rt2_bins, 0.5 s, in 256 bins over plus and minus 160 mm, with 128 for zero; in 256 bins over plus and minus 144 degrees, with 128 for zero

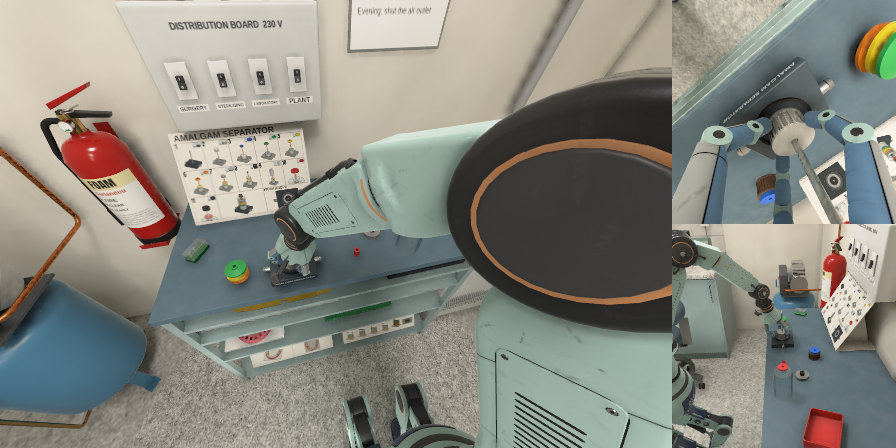R 440 237 56, 33 16 -93, 83 41 37, 48, tips 0 -25 147, 32 15 147, -32 16 147. Base. Head -11 46. Camera 60 194 573, 68 -14 -72, -20 -98 0

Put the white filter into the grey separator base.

0 128 128 127 128 128 128 132 128 128 128 154 137 132 102 137 132 128 128 128 128 128
